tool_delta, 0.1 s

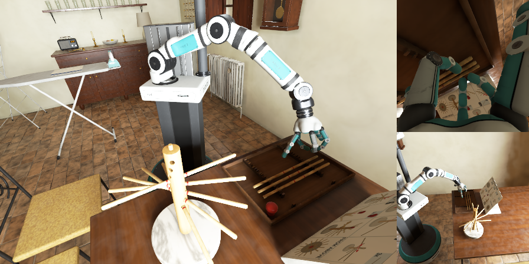R 437 532 621, 20 89 -41, 39 -46 -80, 19, tips 0 -18 132, 113 -37 129, 10 14 133, -10 14 132, -113 -37 129. Base. Camera 589, -4 55 84, 100 7 0

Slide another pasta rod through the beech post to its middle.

R498500515500500500501t500500500i500500499m500500500r500500500l500500500 B500500500
